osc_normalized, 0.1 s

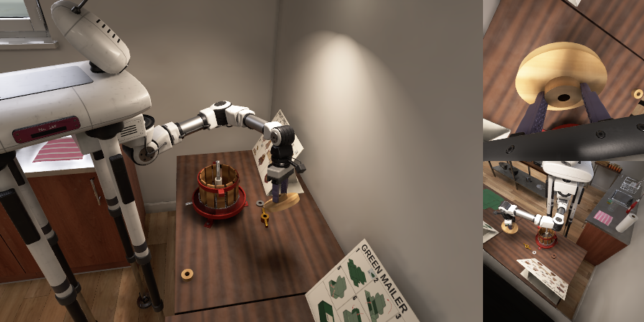R 565 -419 1038, -12 -19 -97, -95 -26 16, 50. Base. Camera -40 -949 1730, 52 64 -57, 79 -62 2

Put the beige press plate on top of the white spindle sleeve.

[-0.045, 0.145, 0.086, 0.014, 0.110, 0.254, 0.28, 0.000, 0.000, 0.000]
